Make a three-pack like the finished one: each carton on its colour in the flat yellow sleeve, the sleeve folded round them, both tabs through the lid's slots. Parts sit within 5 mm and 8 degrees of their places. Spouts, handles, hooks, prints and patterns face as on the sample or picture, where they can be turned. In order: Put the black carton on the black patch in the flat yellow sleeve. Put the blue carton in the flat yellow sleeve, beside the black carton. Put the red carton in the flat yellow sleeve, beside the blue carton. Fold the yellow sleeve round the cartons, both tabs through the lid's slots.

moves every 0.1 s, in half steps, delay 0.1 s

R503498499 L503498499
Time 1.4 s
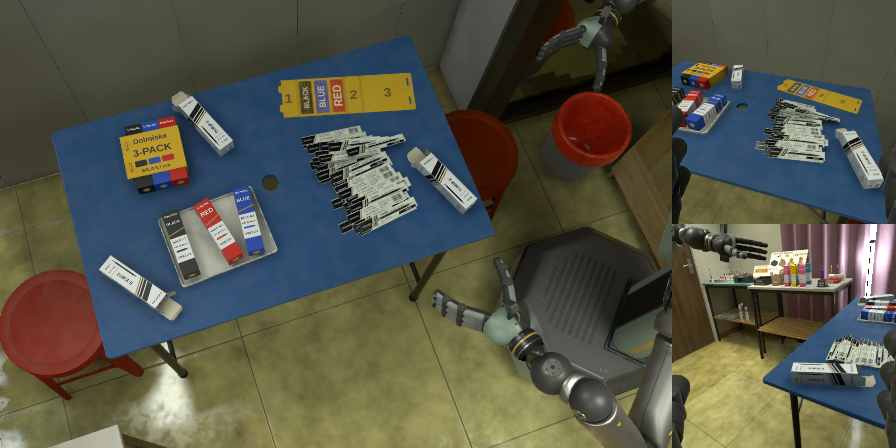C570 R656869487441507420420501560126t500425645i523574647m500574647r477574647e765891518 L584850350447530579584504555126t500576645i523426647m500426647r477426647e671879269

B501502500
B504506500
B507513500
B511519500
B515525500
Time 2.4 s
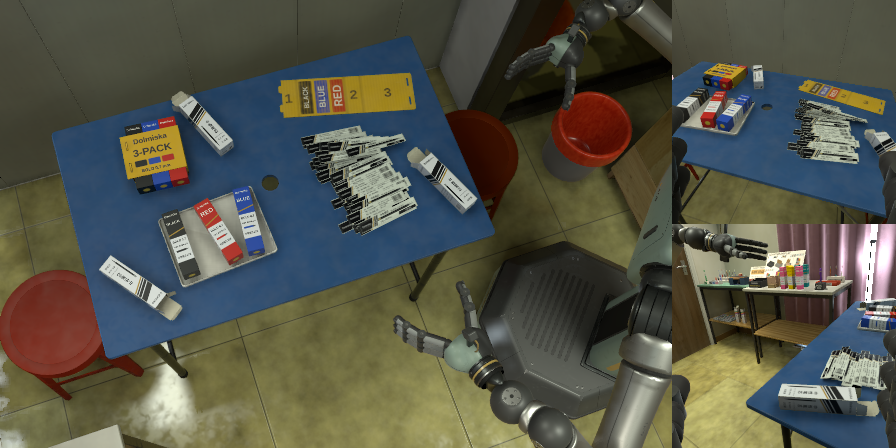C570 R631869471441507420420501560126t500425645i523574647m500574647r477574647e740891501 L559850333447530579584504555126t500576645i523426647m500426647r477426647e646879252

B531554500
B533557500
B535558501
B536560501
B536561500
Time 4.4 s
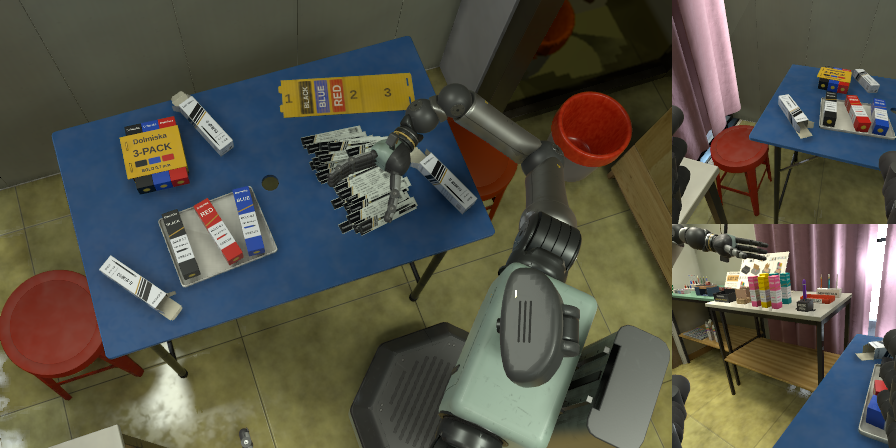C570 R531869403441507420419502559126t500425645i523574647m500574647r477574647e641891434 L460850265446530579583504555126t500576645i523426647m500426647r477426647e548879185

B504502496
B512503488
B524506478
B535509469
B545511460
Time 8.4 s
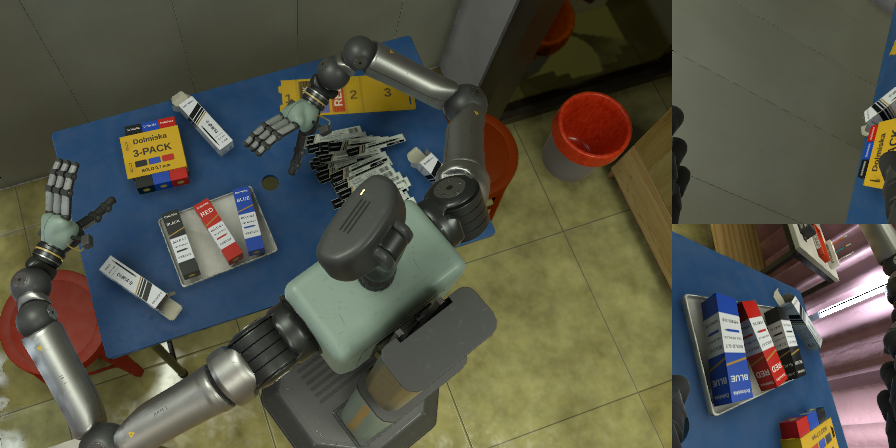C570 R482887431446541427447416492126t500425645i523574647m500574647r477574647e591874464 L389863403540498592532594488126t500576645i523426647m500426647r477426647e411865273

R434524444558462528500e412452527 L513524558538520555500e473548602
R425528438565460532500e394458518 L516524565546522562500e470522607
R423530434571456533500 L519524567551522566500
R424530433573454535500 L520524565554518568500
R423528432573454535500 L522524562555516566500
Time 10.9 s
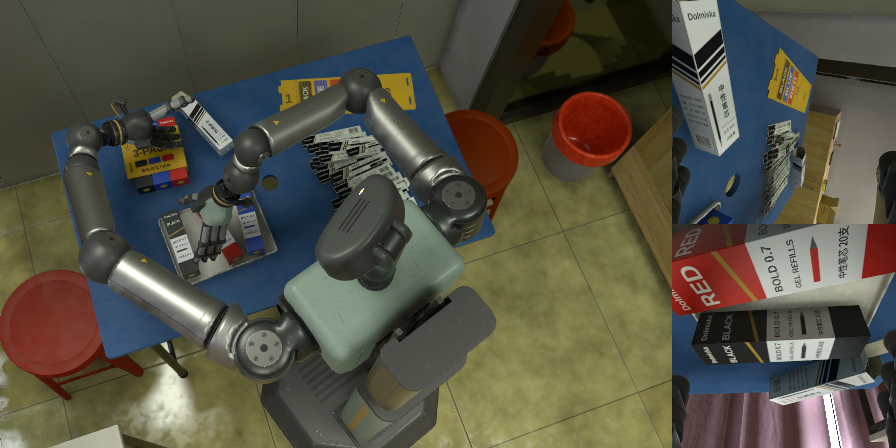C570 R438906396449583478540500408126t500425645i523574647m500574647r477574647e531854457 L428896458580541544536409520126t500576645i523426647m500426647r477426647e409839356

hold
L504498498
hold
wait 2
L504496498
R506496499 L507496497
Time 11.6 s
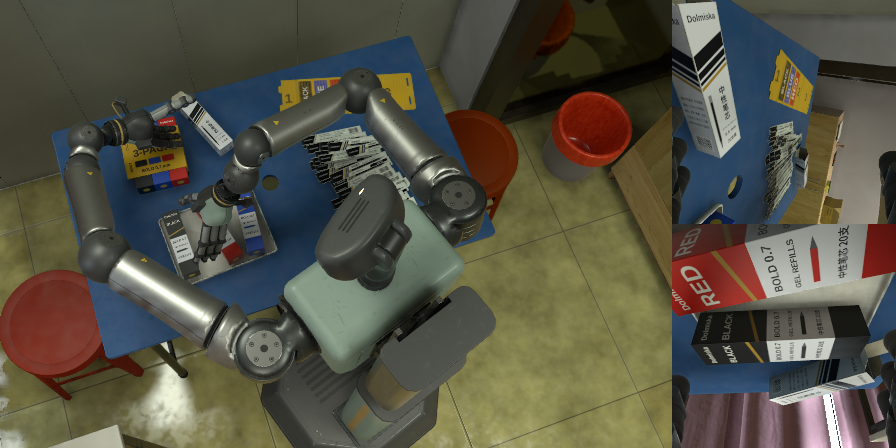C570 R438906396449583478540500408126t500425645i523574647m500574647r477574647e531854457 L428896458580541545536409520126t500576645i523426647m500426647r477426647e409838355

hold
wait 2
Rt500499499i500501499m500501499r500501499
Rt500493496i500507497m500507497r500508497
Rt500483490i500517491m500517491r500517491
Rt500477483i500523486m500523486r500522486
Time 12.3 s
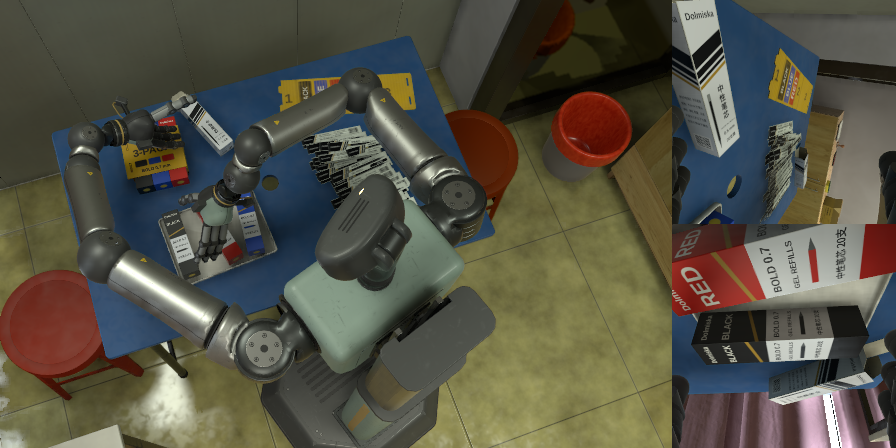C570 R439906396449583478540500408126t500422643i523577645m500577645r477578645e531854457 L428896458580541545536409520126t500576645i523426647m500426647r477426647e409838355

Rt500478482i500521486m500521486r500519487
Rt500485487i500515489m500515489r500515489
hold
hold
hold
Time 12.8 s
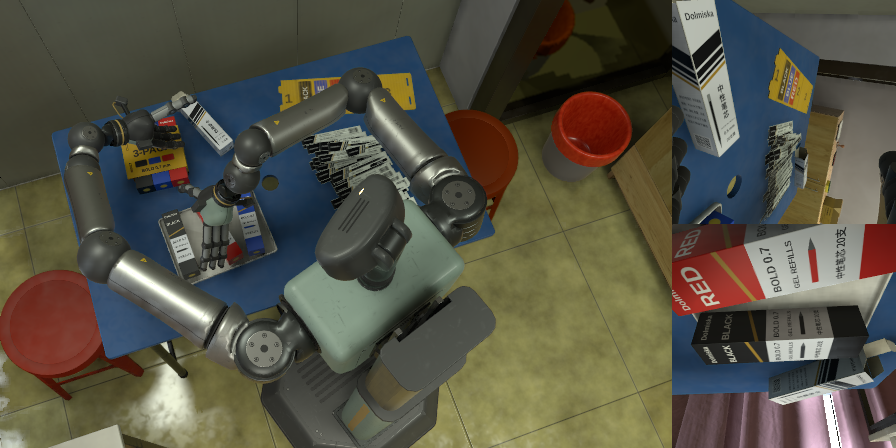C570 R439906396449583478540500408126t500398626i523602629m500602629r477602629e531854457 L428896458580541545536409520126t500576645i523426647m500426647r477426647e409838355

R487508494t500503503i500497502m500497502r500497502
R471518486500502500500t500502501i500499500m500499500r500499500
R456526479502506501500t500504503i500498501m500498501r500498501
R453532477501506503500t500502502i500499501m500499501r500499501
R466538483i500500501m500500501r500500501
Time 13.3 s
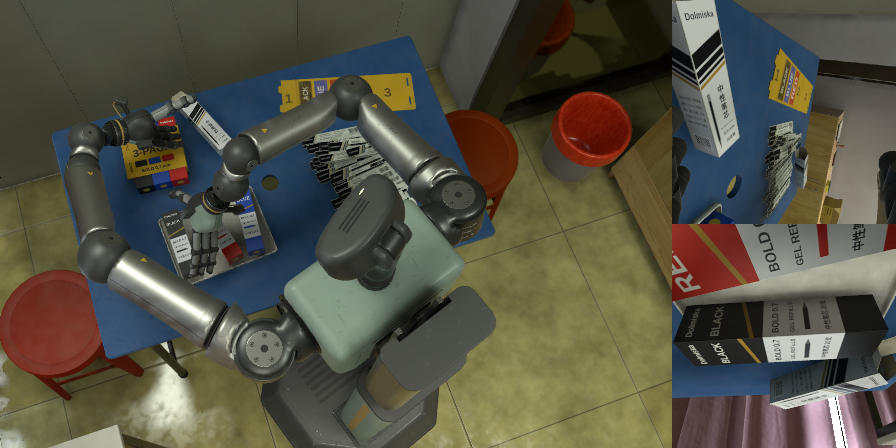C570 R430912392448583479537500407126t500401628i523600630m500600630r477600630e524856452 L428896458580541545536409520126t500576645i523426647m500426647r477426647e409838355

R484542492500502500500t500504503i500498501m500498501r500498501
R497538498t500502501i500497501m500497501r500497501
R503528499t500505504i500493503m500493503r500493503
R503514499t500507506i500491505m500491505r500492505
Rt500509508i500490507m500490507r500490507
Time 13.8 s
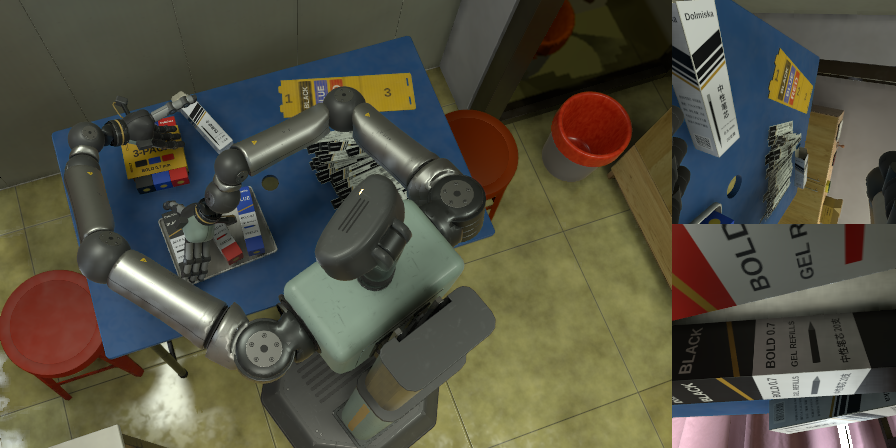C570 R427921391448583480537500407126t500405632i523593634m500593634r477594634e523862449 L428896458580541545536409520126t500576645i523426647m500426647r477426647e409838355

Rt500503503i500495504m500495504r500495503
Rt500498498i500499500m500495503r500497502
Rt500503502i500497501m500499501r500498501 L503498499
Rt500507504i500496502m500497501r500496502
R503496499t500512507i500495503m500496502r500495503
R503478499t500513508i500494504m500494503r500494503
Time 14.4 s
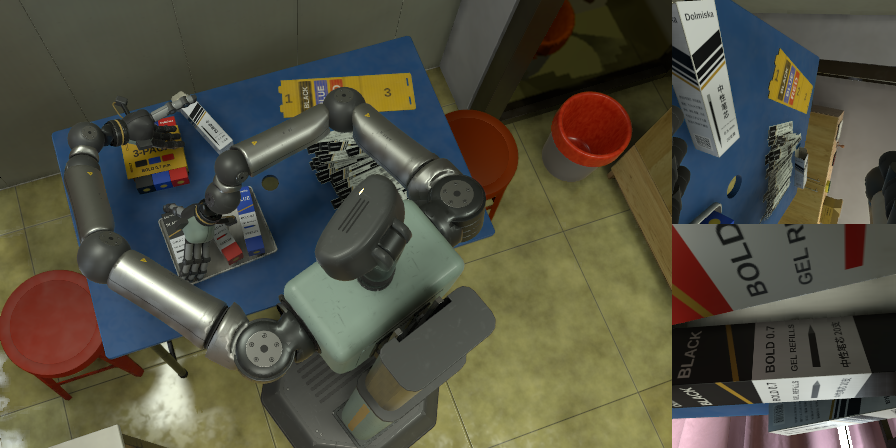C570 R427921391448583480537500407126t500408634i523589636m500588638r477585639e523861449 L428896458580541545536409520126t500576645i523426647m500426647r477426647e409838355

R503458499t500511507
R502438501i500493504e494460506
R506430506t500508504i500492504m500494503
R525448528
R547470553500502500500
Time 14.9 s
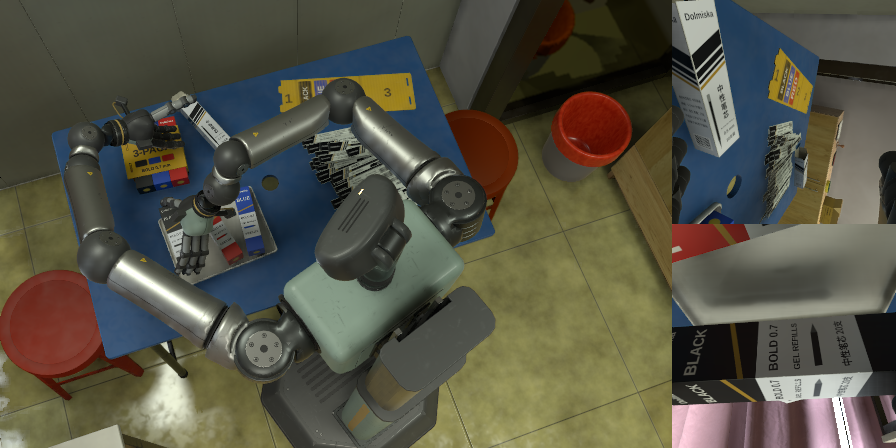C570 R429907393448583480537500407126t500411636i523589637m500588638r477581641e524853452 L428895458580541545536409520126t500576645i523426647m500426647r477426647e409838355

R563488576
R572496588500504500500
R575496595500506500500
R571488593500506500500
R570486594500506500500
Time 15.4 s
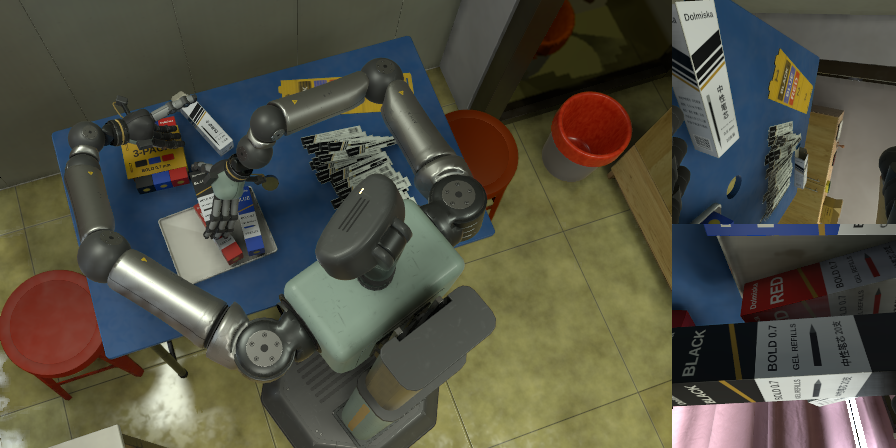C570 R448905418447583482532500405126t500410636i523588637m500587638r477581641e549854466 L428896458580541545536409520126t500576645i523426647m500426647r477426647e409838355

R570486594500508500500
R572486596500508500500
R570488594500508500500e595484515
R569490596499510497500
R567492595500510500500
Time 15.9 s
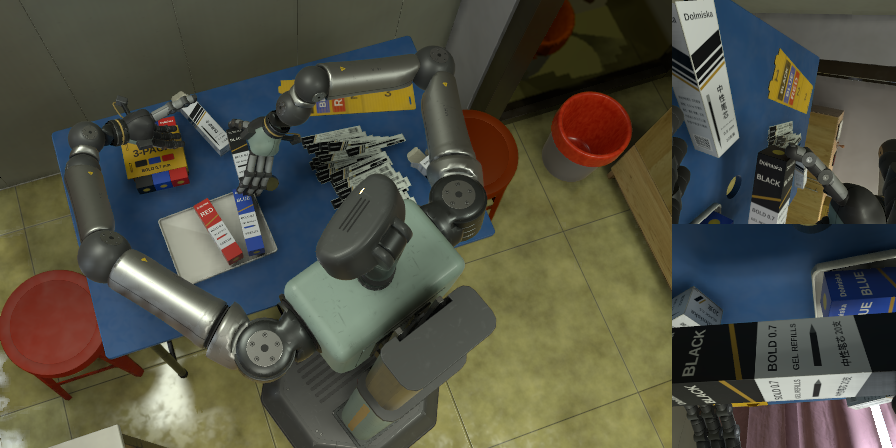C570 R467902444446583486525500403126t500410636i523588637m500587638r477581641e576851471 L428895458580541545536409520126t500576645i523426647m500426647r477426647e409838355

R571494597500508500500m500494504
R572496596500508500500
R569498596501510498500
R566500594501510498500
R566504594500508500500
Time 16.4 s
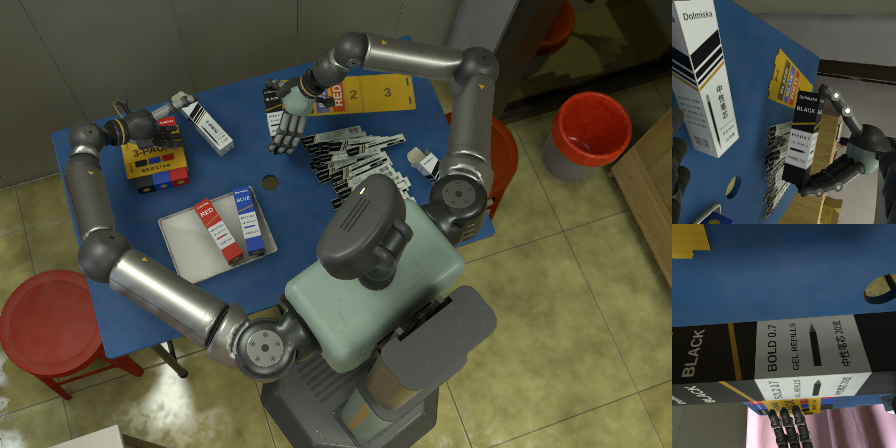C570 R486901471445583491517500401126t500410635i523588637m500588638r477581641e598849469 L428895458580541545536409520126t500576645i523426647m500426647r477426647e409838355

R569508593500508500500
R564512586500508500500
R556514576501508498500
R542510557501506498500
R525506535502504501500
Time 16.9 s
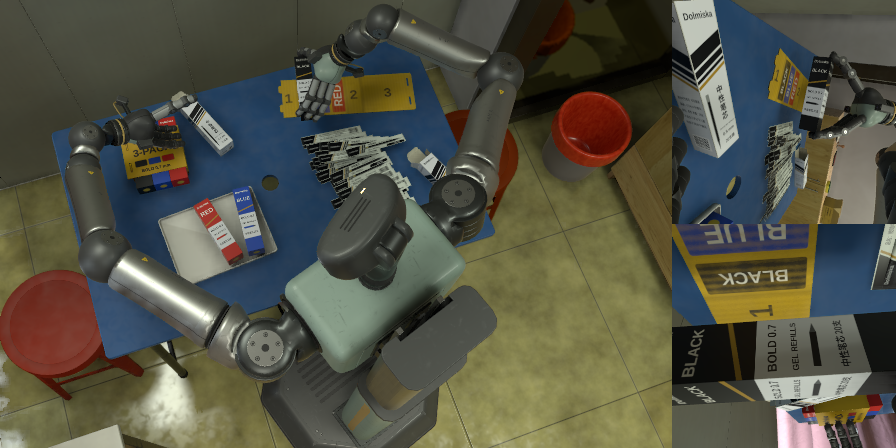C570 R502904493445583494510500401126t500410635i523588637m500587639r477581641e608849466 L428895458580541545536409520126t500576645i523426647m500426647r477426647e409838355

R512502515
Re496496502
hold
Rt500507504i500493504m500494503
R501498498
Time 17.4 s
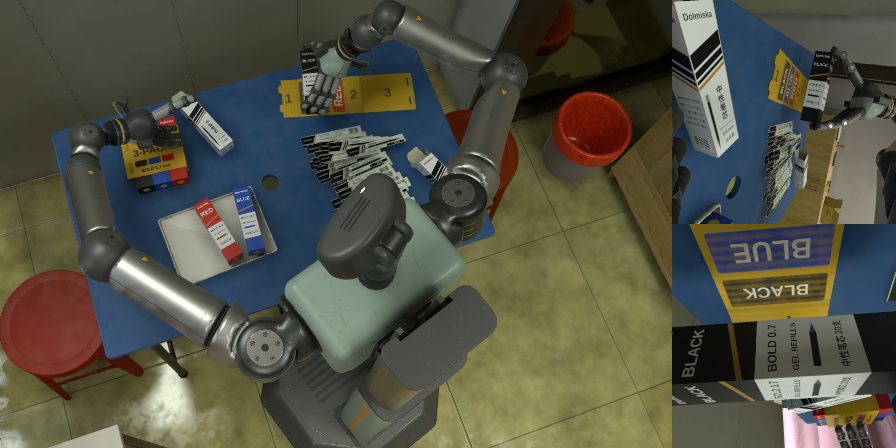C570 R504905496444583495509500400126t500410635i523588637m500587639r477581641e610848465 L428896458580541545536409520126t500576645i523426647m500426647r477426647e409837355

hold
R499504497
R497518498
R497534498500502500500
R496548500
R496548500500502500500
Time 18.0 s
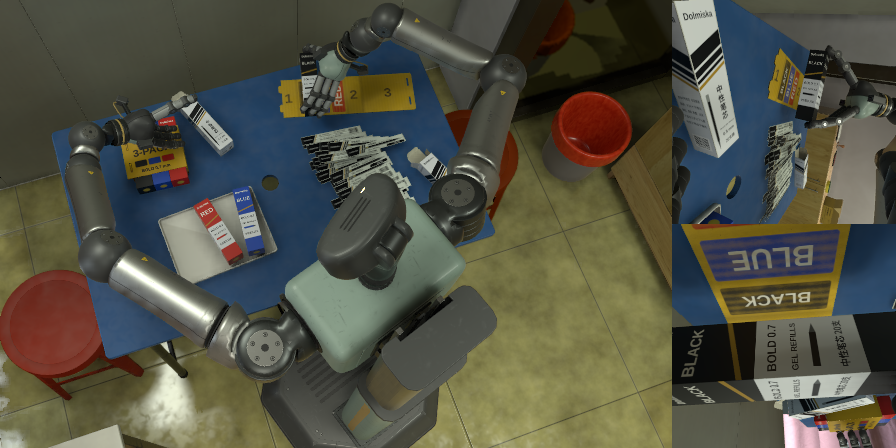C570 R503911496444583495508500400126t500410635i523588637m500587639r477581641e609851465 L428896458580541545536409520126t500576645i523426647m500426647r477426647e409837355

R497542498
R499532497t500504502i500497502m500497501
R499520497t500501500i500500501m500500501
R501512498t500499500i500501500m500501500r500501500
Rt500499499i500500499m500501499r500501499
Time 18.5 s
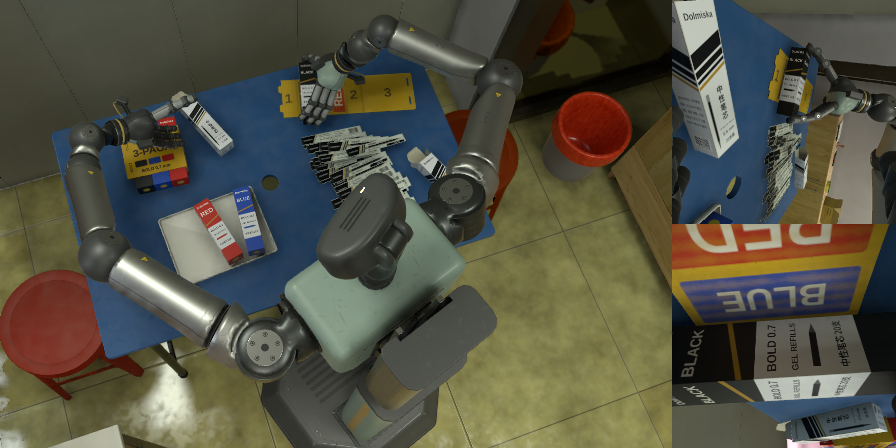C570 R503921496444583496508500400126t500409634i523590637m500588638r477581641e608854465 L428895458580541545536409520126t500576645i523426647m500426647r477426647e409837355

Ri500500499m500500499r500502498
Rt500499499i500501499m500501499r500502498
Rt500497497i500504498m500504497r500504497
Rt500496497i500504498m500504497r500504498
Rm500502498
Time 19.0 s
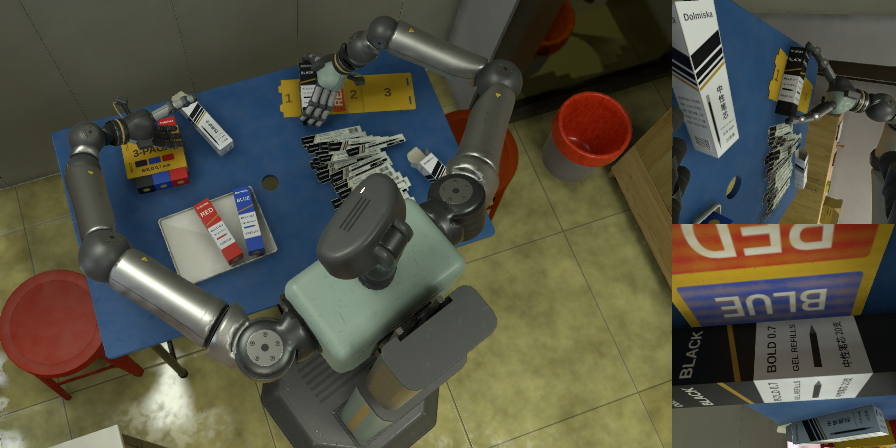C570 R503921496444583496508500400126t500406632i523593635m500592635r477585638e608854465 L428896458580541545536409520126t500576645i523426647m500426647r477426647e409837355

R499496494t500499499i500501499m500503498r500506497
Rt500500501r500506496
Rr500506497
Rt500500501r500504498
Rt500501500r500503499
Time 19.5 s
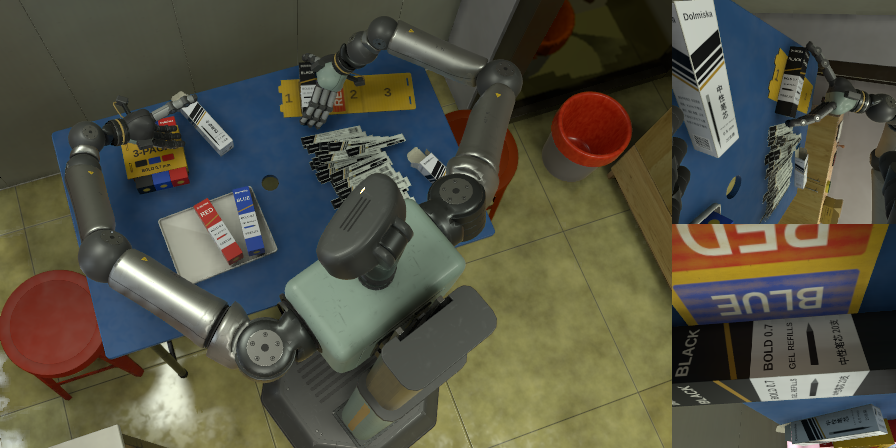C570 R502921496444583496508500400126t500404632i523594634m500594634r477593634e608854465 L428895458580541545536409520126t500576645i523426647m500426647r477426647e409837355

R499496497t500500499i500501500r500502499
R499480497t500497497i500504498m500503498r500504498
R500462496r500503498
R497450482m500503498
R491448461500496500500r500501499
R484454433500494500500e497480505
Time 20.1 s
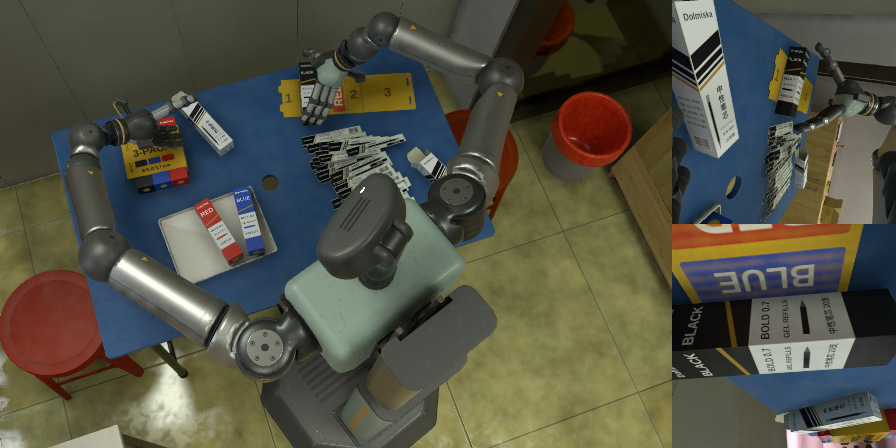C570 R502913493444583496508500400126t500402629i523598632m500597632r477597632e609851465 L428895458580541545536409520126t500576645i523426647m500426647r477426647e409837355

R479464406501492498500e495488504
R475470394500492500500e487496506
R473474393498492499500
R472476392500492500500
R471480394500494500500
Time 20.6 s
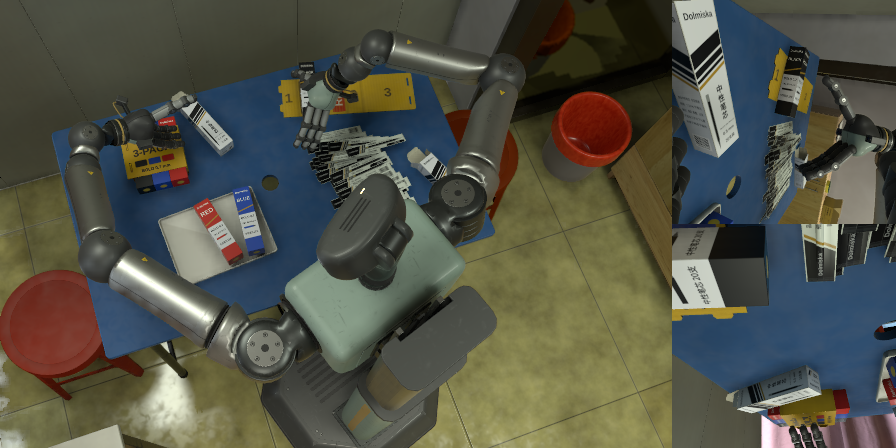C570 R495904468445583492515500401126t500402629i523598632m500597632r477598632e607849466 L428895458580541545536409520126t500576645i523426647m500426647r477426647e409838355

R471482394500494500500
R469484392500494500500
R469488392499492502500
R471494394499492502500
R470500391498494499500e416502513
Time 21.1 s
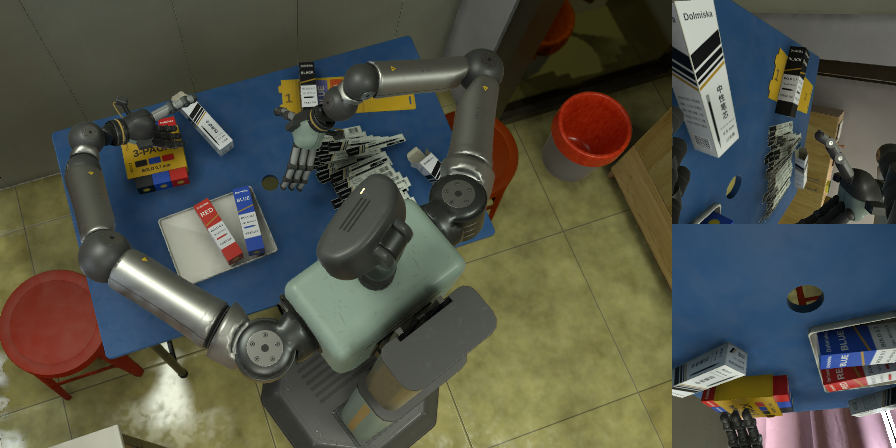C570 R486900439445583489521501402126t500402629i523598632m500597632r477598632e592851470 L428896458580541545536409520126t500576645i523426647m500426647r477426647e409838355

R472504392498494499500e409500509
R473508405500494500500
R479512418500494500500
R485512438
R491508459499496502500
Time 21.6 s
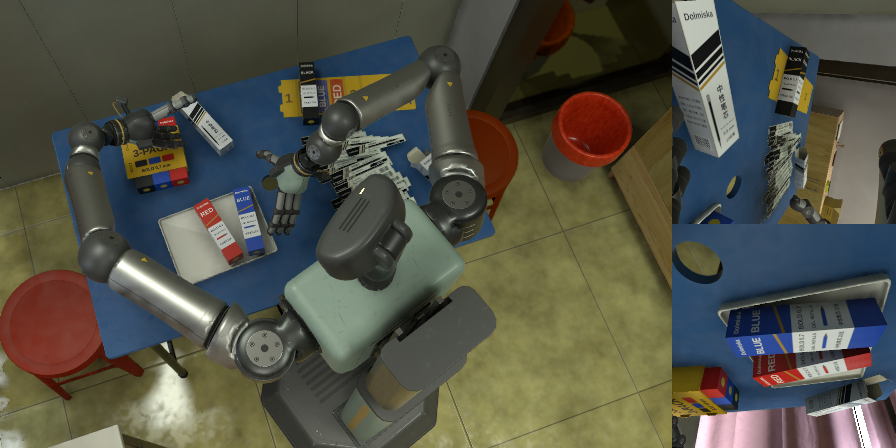C570 R479903413446583486526500403126t500402629i523598632m500597632r477598632e569852471 L428896458580541545536409520126t500576645i523426647m500426647r477426647e409838355

R497504479
R502500494500500500500
hold
hold
hold
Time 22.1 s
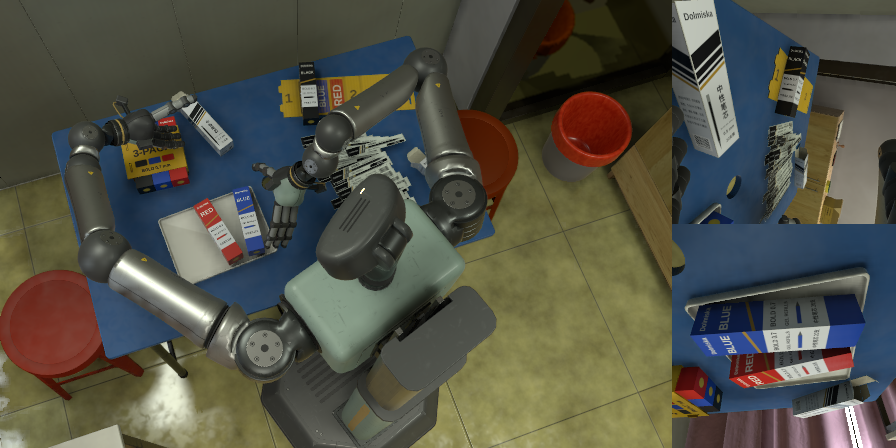C570 R478904409446583485526500404126t500402629i523598632m500597632r477598632e567853470 L428895458580541545536409520126t500576645i523426647m500426647r477426647e409838355

hold
hold
R502500501
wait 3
R489510495
R472524492
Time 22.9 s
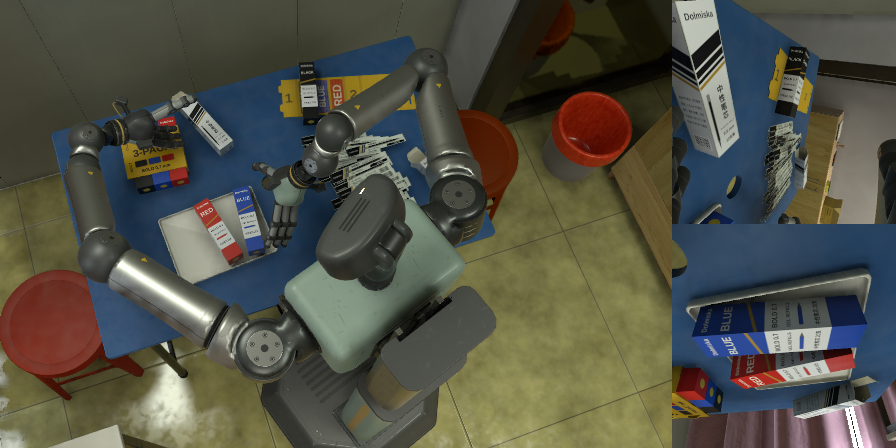C570 R477905409446583485526500404126t500402629i523598632m500597632r477598632e566854470 L428895458580541545536409520126t500576645i523426647m500426647r477426647e409838355

R460534489
R455542488
R469548490
R485546493t500502502i500499500m500498501r500498501
R497538498t500506504i500495502m500494503r500494503
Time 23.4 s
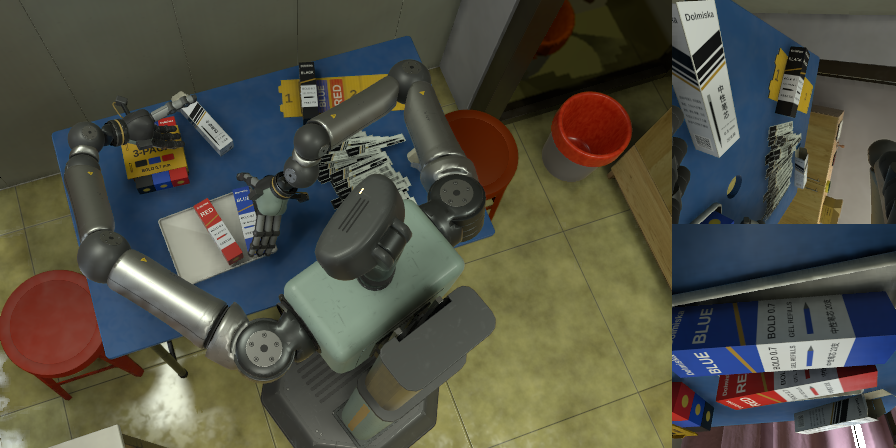C570 R468917407447583485527500404126t500402629i523597632m500597632r477597632e559863467 L428896458580541545536409520126t500576645i523426647m500426647r477426647e409838355

R503526499t500509507i500492505m500491506r500491506
R503514499t500505504m500495503r500495503
Rt500503503i500495504m500495504r500495504
R501500498t500498498i500495503m500495503r500495503
Rt500502501i500498501m500499501r500498501
Rt500506504i500498501m500498501r500498501
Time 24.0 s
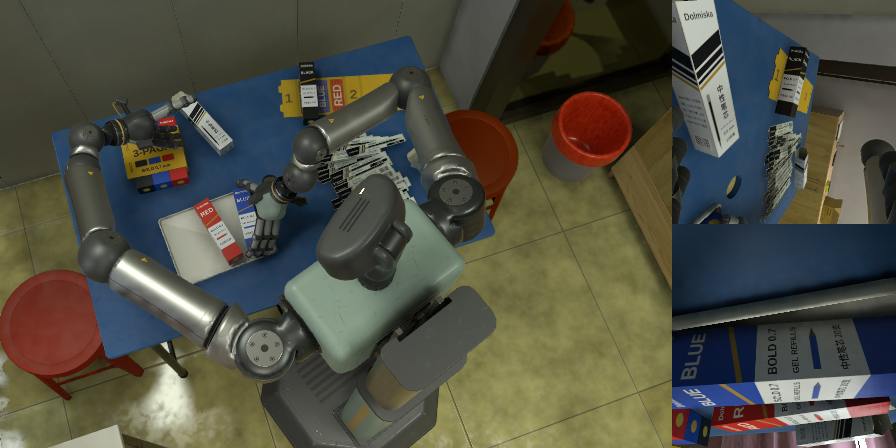C570 R468921407446583485526500404126t500406633i523588637m500588638r477587638e561865466 L428895458580541545536409520126t500576645i523426647m500426647r477426647e409838355

Rt500510506i500497501m500497501r500497501
R503496499i500496502m500496502
R501480498t500509506m500495503r500497502
R501460498t500508505i500495503
R501440498
R506432506t500508504i500493504m500493504r500498501
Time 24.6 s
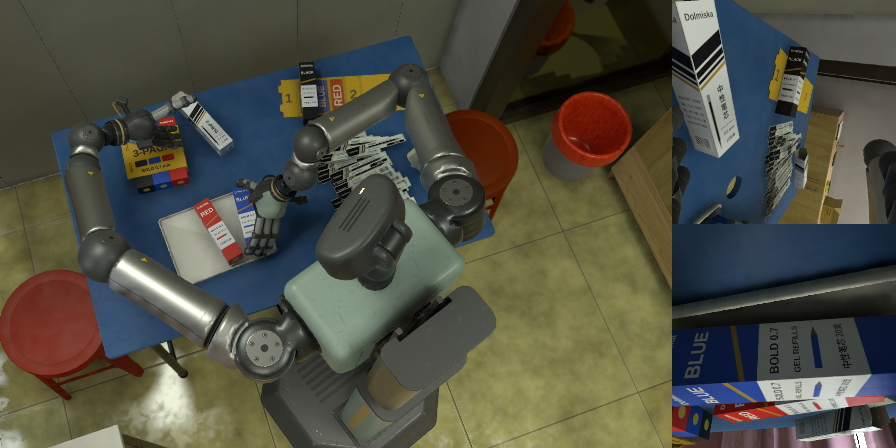C570 R468915407446583485526500404126t500411636i523589637m500588637r477584640e559860467 L428896458580541545536409520126t500576645i523426647m500426647r477426647e409838355

R522446528500502500500r500498501e529460514
R538468555500504500500e567472517
R552484578500504500500 L504498500500500500500
R559490594500504500500
R557488600500506500500
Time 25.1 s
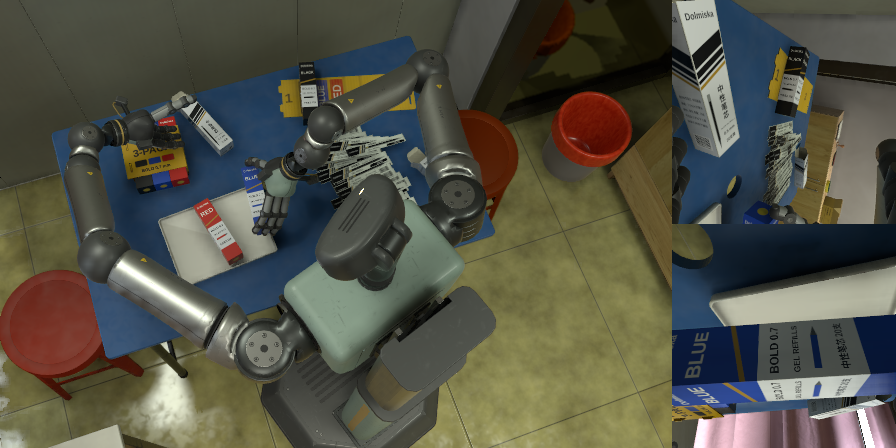C570 R477905421446583487524500403126t500411636i523588638m500588638r477582641e579854471 L428896458580541545536409520126t500576645i523426647m500426647r477426647e409838355

R554484601500506500500 L502498497
R552484602500506500500
R552486602500506500500
R553488603501508498500
R554490605501508498500
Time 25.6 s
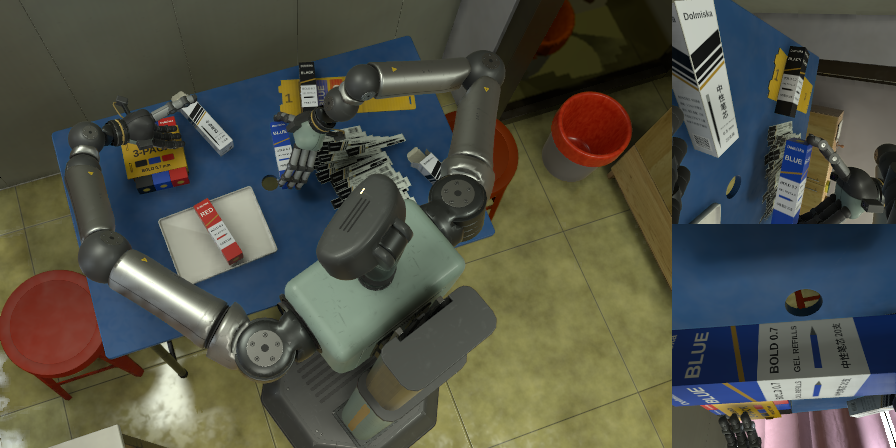C570 R492902450445583490518500402126t500411636i523588638m500588638r477582641e605850467 L428895458580541545536409520126t500576645i523426647m500426647r477426647e409838355

R552494604500506500500
R552498602500506500500e544488483
R552500604502508501500e535486487
R550504603503508499500e524494489
R549512595501506498500t500506504i500493504e515496491
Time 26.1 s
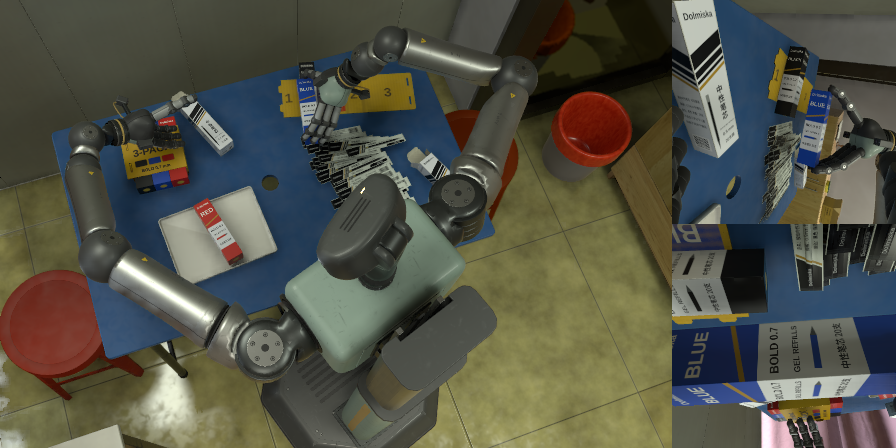C570 R507901479444583493512500401126t500411636i523588638m500588638r477582641e617847462 L428896458580541545536409520126t500576645i523426647m500426647r477426647e409838355

R543516582500506500500
R531512563
R520508539
R509502515503502499500
Rt500508505m500494503r500499501
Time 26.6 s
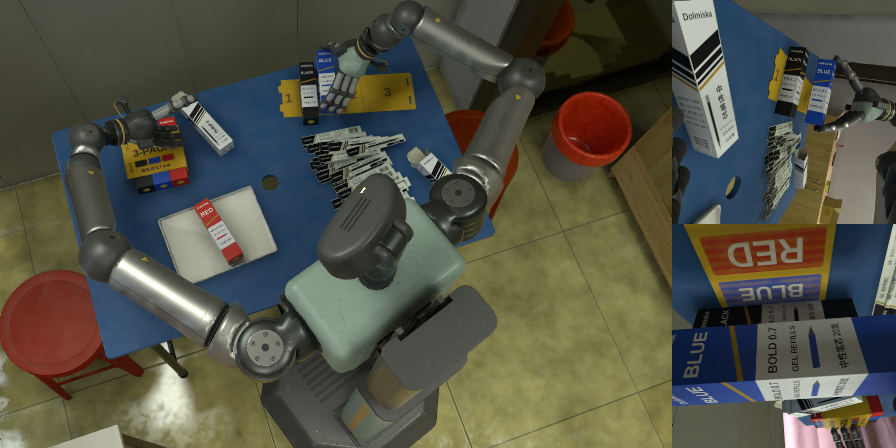C570 R516905497444583495509500400126t500410636i523587638m500587639r477582641e619847461 L428896459580541545536409520126t500576645i523426647m500426647r477426647e409838355

hold
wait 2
Rt500507504
Rt500506503m500495503
R498496496t500505503i500495503r500501500
hold
